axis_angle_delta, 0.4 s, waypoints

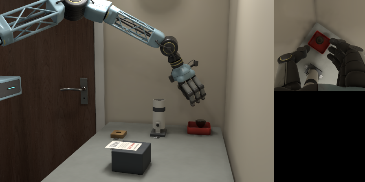R 918 468 1015, 41 22 -89, 47 -88 0, 61, tips 0 -43 176, 30 41 178, 0 41 178, -30 41 178. Camera 858 -1001 1272, -14 98 -15, 99 14 0

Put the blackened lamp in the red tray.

position: -2.0 -1.2 3.6; rotation: -0.17 0.34 -0.93 0.8; gripper: 8.0; thumb: 0.0 -1.0 0.0; index: 0.0 1.0 0.0; middle: 0.0 0.9 0.0; ring: 0.0 1.0 0.0
